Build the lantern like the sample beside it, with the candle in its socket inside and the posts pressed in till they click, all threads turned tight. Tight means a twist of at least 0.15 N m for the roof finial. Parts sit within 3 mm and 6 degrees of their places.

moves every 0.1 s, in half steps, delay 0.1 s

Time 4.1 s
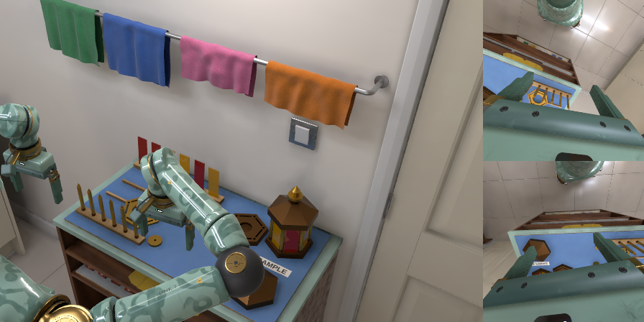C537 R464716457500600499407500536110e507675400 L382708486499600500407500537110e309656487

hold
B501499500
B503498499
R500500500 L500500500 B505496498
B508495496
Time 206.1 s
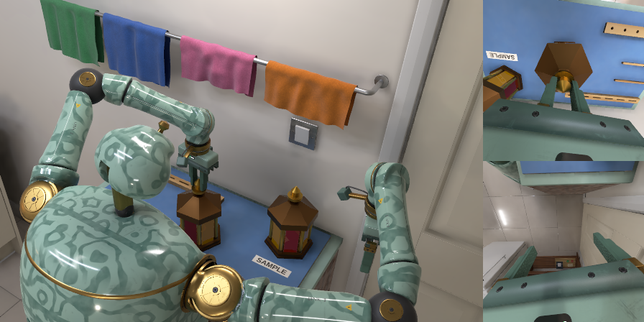C537 R584715450500600500534500594110e574684383 L480729523500600500422500563026e411651528

L500498500500508500494
L500498500500546500500
L500500500500584500500
L498500499500604500500
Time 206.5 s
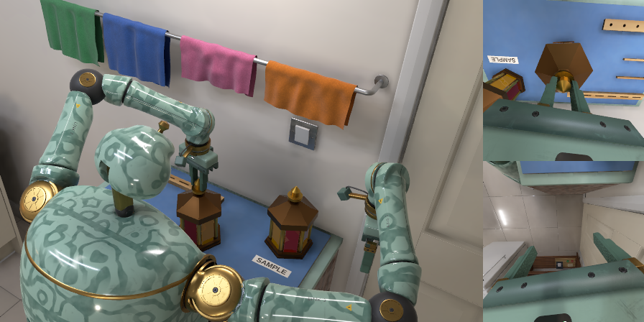C537 R584715450500600500534500594110e574684383 L480729523500600500432500573026e410653529

L498500499500608500500
L498500499500608500500
L501500498500608500500
L500500500500606500500
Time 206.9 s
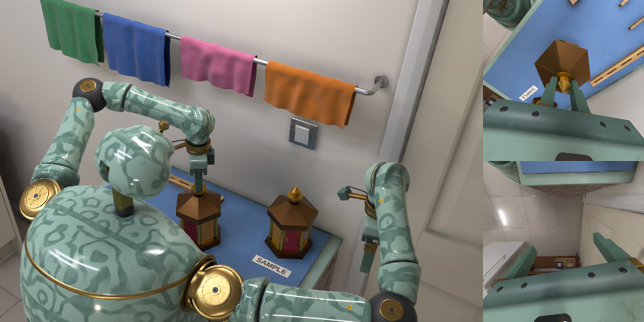C537 R584715450500600500534500594110e574684383 L480729523499600499503501600026e409663535

L500500500500606500500
L498500499500608500500
L499500497500608500500
L499500497500608500500
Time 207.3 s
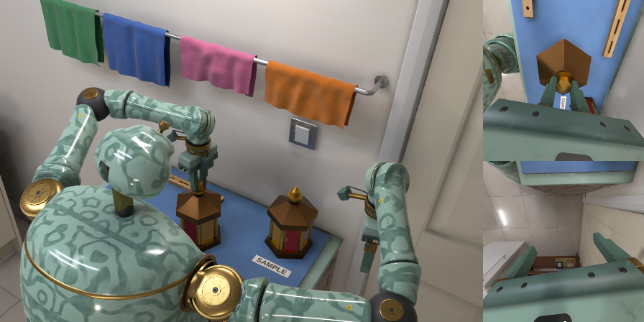C537 R584715450500600500534500594110e574684383 L480729523499600499573501569026e409672539

L500500500500608500500
L500500500500608500500
L500500500500606500500
L499500497500608500500
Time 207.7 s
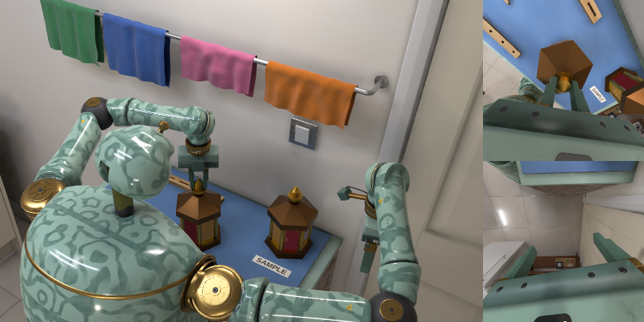C537 R584715450500600500534500594110e574684383 L480729523499600500600501496026e410681541

L499500497500608500500
L499500497500608500500
L500500500499608502500e513546501
L500500500499608502500e512538500
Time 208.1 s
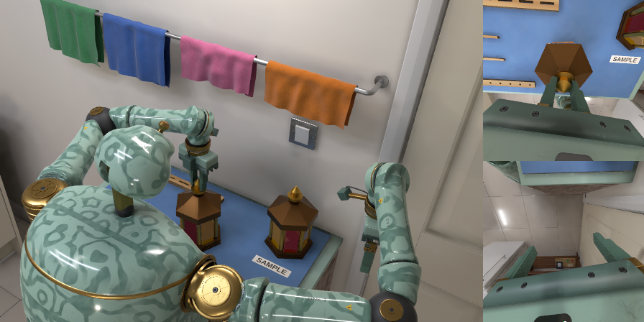C537 R584715450500600500534500594110e574684383 L480729523499600500567501426026e412689542

L501502498500600500500
L499500497500564500500
Le500500500
hold
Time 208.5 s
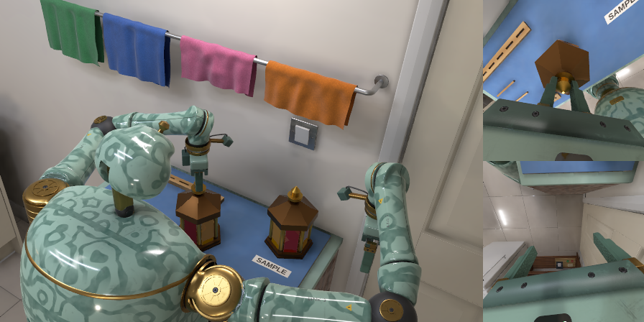C537 R584715450500600500534500594110e574685383 L480729523499600501508501400026e414696542

L498500499500502500500
hold
hold
L499500497500526500500e500496500
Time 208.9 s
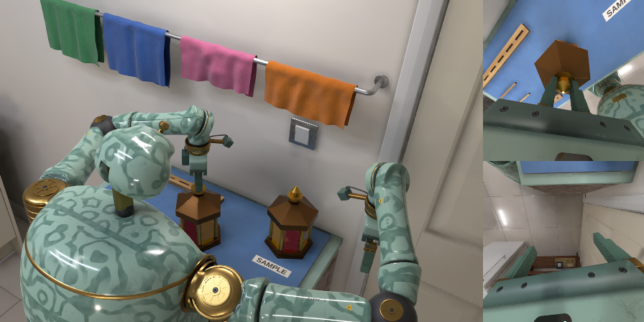C537 R584715450500600500534500594110e574685383 L480729523499600500506500400026e413695542

L499500497500550500500
L498500499500562500500e500500500
L500500500500558500500e497496501
L501500498500538500500
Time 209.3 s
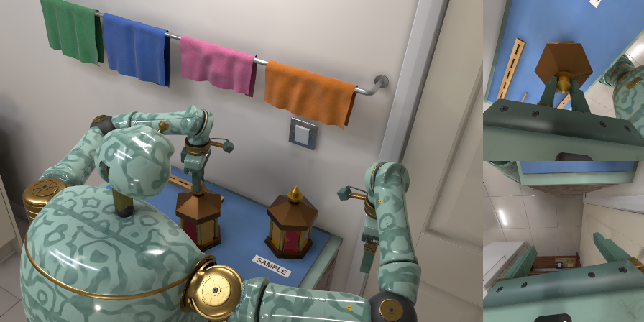C537 R584715451500600500534500594110e574685383 L480729523499600500473500404027e413695542

hold
hold
L498500499500500500518
hold
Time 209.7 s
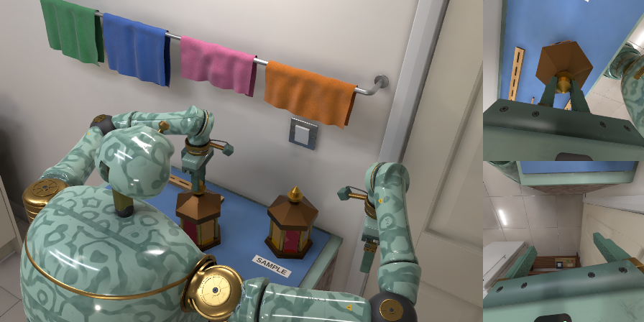C537 R584715450500600500534500594110e574685383 L480729523499600500462500407027e413694542

hold
L500498500
L500494500
L500472500
L497448493500500500504
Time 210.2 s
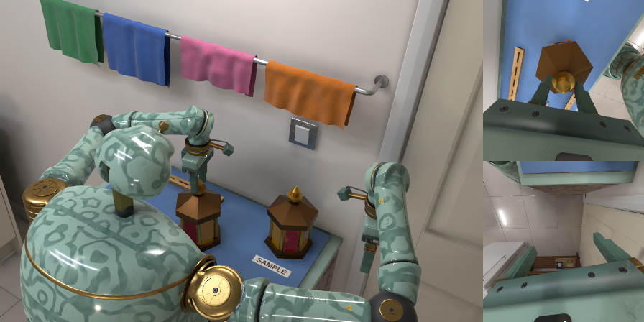C537 R584715450500600500534500594110e574685383 L480729523499600500462500407044e413694542

L485442471
L469450447500500500509
L457464430
L452474422500500500505
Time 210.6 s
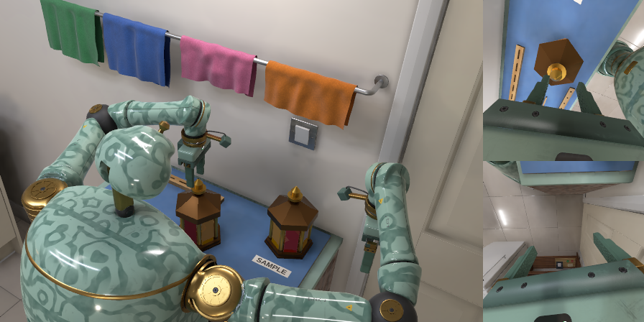C537 R584715450500600500534500594110e574685383 L477718518499600500462500407053e412684541

L453478421
L456478424
L465484440
L475490458498500499500
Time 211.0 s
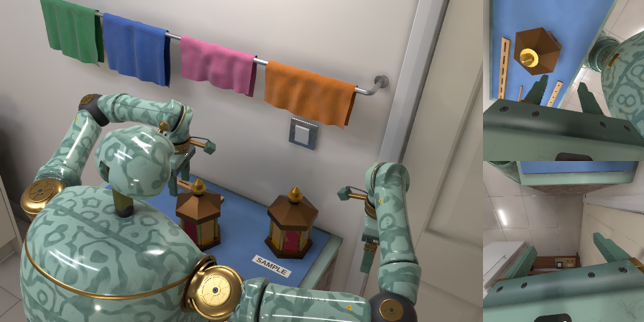C537 R584715450500600500534500594110e574685383 L467713502500600501462501407058e409676540

L486494477
hold
hold
hold
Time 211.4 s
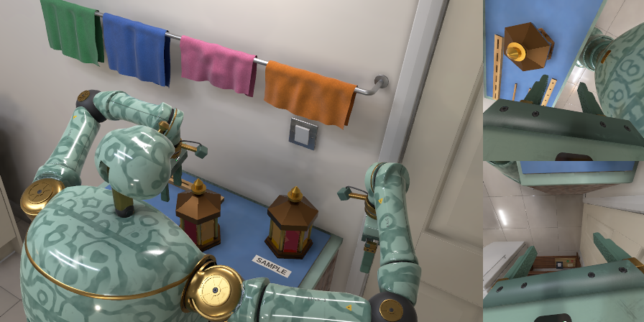C537 R584715450500600500534500594110e574685383 L464712496501600501462501407058e408673539

hold
hold
hold
hold
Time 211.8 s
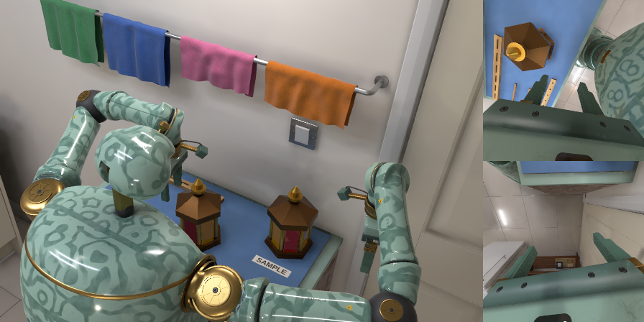C537 R584715450500600500534500594110e574685383 L464712496500600500462500407058e408673539

hold
hold
hold
hold
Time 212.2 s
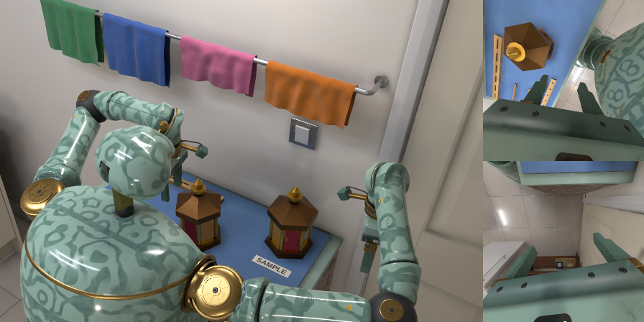C537 R584715450500600500534500594110e574685383 L464712496500600500462500407058e408673539

done
